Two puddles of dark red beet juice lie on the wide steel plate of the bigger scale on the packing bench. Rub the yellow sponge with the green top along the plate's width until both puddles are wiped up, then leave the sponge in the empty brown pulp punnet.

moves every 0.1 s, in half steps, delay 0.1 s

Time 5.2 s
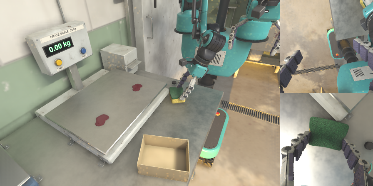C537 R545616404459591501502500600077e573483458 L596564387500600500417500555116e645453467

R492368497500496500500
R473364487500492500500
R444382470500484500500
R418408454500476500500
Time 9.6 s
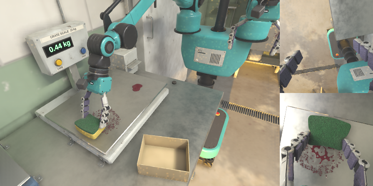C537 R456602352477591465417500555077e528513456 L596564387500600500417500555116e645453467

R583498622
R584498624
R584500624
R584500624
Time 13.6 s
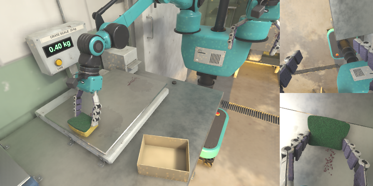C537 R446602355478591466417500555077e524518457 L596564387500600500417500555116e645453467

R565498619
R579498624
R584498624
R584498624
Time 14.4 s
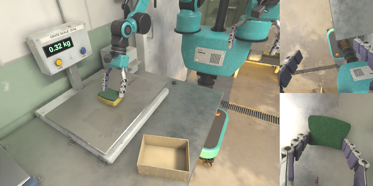C537 R468602393477591465417500555077e533483474 L596563387500600500417500555116e645453467

R583500622
R583498622
R583498622
R581498617
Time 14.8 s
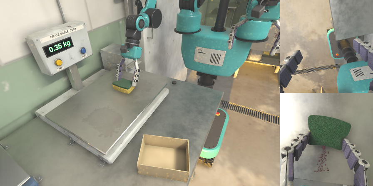C537 R482602413477591465417500556077e539473482 L596563387500600500417500555116e645453467

R570500600
R555500577
R534500549
hold
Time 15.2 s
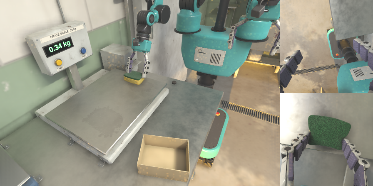C537 R493602429477591465417500556077e543467489 L596563387500600500417500555116e645453467

hold
hold
hold
R500478489
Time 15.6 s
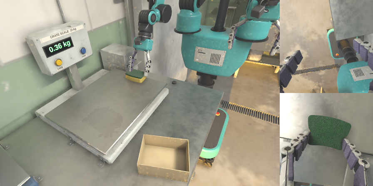C537 R494602431477591466417500556077e544466490 L596563387500600500417500555116e645453466

R503456473
R508436448502498499500
R513430422500496500500
R518446397500492500500
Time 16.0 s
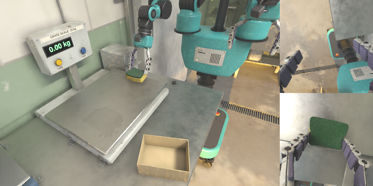C537 R495596426478592466417500555077e548464493 L596563387500600500417500555116e645453467

R524468377498488501500
R526488366498486501500
R527500359498484501500
R527504359498484501500
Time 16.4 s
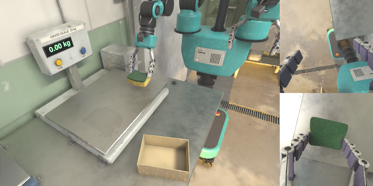C537 R498591407480592465413500550077e551464489 L596563387500600500417500555116e645453467

R528506361498484501500
R528506361497484499500
R528506361497484499500
R528506361497484499500
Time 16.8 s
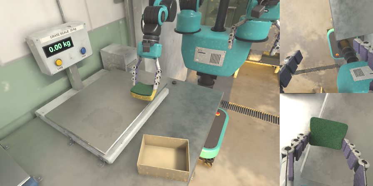C537 R502593384483592464409500542077e551471478 L596563387500600500417500555116e645453467

R528506361498484501500
R528506361498484501500
R528504361498484501500
R528504361498484501500
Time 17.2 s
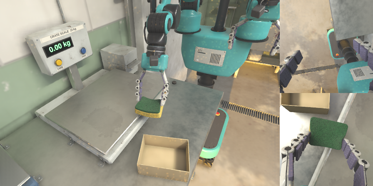C537 R507594361486592462406500534077e550480467 L596563387500600500417500555116e645453467

R526506361498484501500
R526506366498484501500
R524506373497486499500
R520504396497488499500
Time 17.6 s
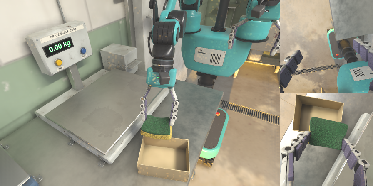C537 R511596339489592462403500526077e551493455 L596564387500600500417500555116e645453467

R515502421497490499500
R508498454
R503496480
R500496496
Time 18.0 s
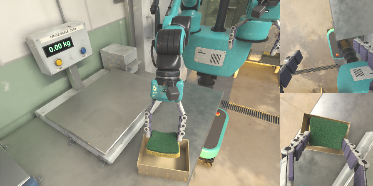C537 R514596326492592461402500521077e551506448 L596564387500600500417500555116e645453467

hold
R499498503498500501500
hold
R499508503
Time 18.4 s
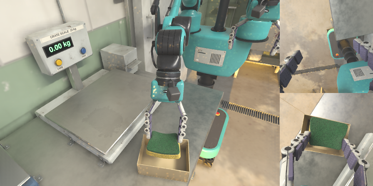C537 R514596325492591460402500521077e551507447 L596564387500600500417500555116e645453467

R501528502
R503550501500498500500
R503566501
R503574501
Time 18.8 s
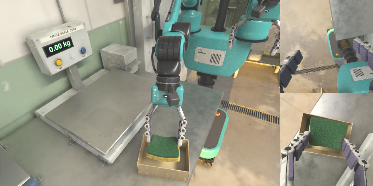C537 R514602325492591460402500520077e550509446 L596563387500600500417500555116e645453467

R501576502
R501572504
R501564504
R500548504
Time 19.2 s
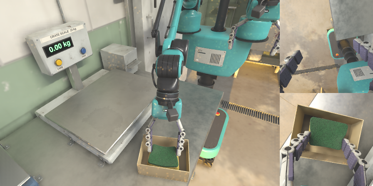C537 R514614325492591460402500520077e550516444 L596564387500600500417500555116e645453467

R499526503
hold
hold
hold
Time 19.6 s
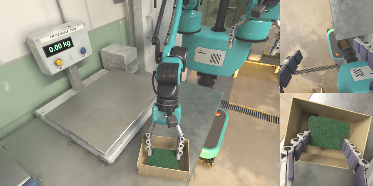C537 R514619325492591460402500520077e549520443 L596563387500600500417500555116e645453467

hold
R501498502500500500522
hold
hold
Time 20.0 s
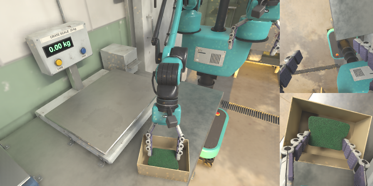C537 R514619325492591460402500520080e549520443 L596564387500600500417500555116e645453467

hold
R501492502
R499472503
R499444503
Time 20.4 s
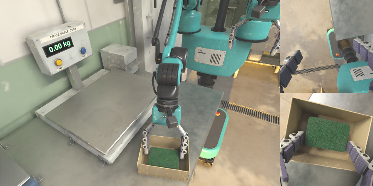C537 R514619325492591460402500520099e549520443 L596564387500600500417500555116e645453467

R499408503
R501380504500500500511
R501364504
R501364504500500500517
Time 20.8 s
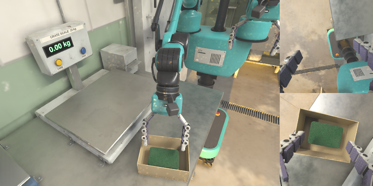C537 R514605325492591460402500520099e550513445 L596564387500600500417500555116e645453467

R501384502
R499410503
R499444503498500501500
R499470503
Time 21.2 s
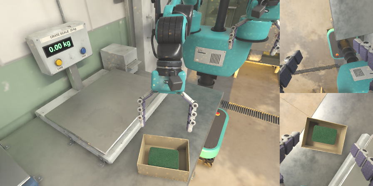C537 R514588325492592461402500520116e551503449 L596564387500600500417500555116e645453467

hold
hold
hold
hold
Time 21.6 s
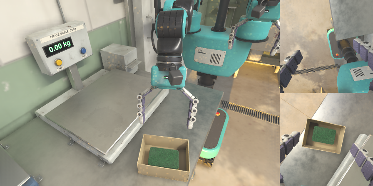C537 R514586325492591460402500520116e551502449 L596564387500600500417500555116e645453467

hold
hold
R499496503
hold
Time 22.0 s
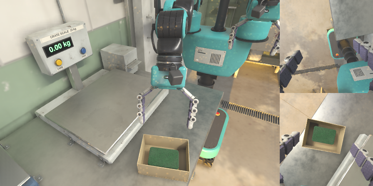C537 R514586325492591460402500520116e551502449 L596564387500600500417500555116e645453467

hold
hold
hold
hold
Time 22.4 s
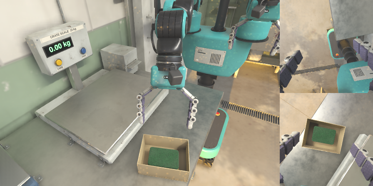C537 R514586325492591460402500520116e551502449 L596564387500600500417500555116e645453467

hold
hold
hold
hold
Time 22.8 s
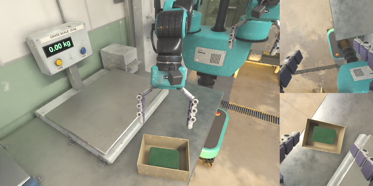C537 R514586325492591460402500520116e551502449 L596564387500600500417500555116e645453467

hold
hold
hold
hold
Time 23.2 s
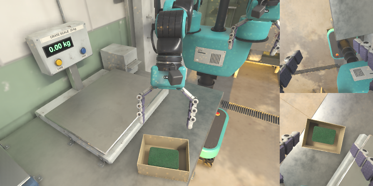C537 R514586325492591460402500520116e551502449 L596564387500600500417500555116e645453467

hold
hold
hold
hold
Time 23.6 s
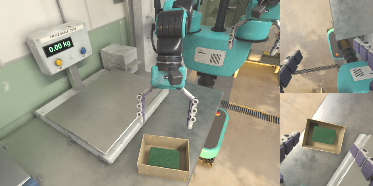C537 R514586325492591460402500520116e551502449 L596564387500600500417500555116e645453467

done
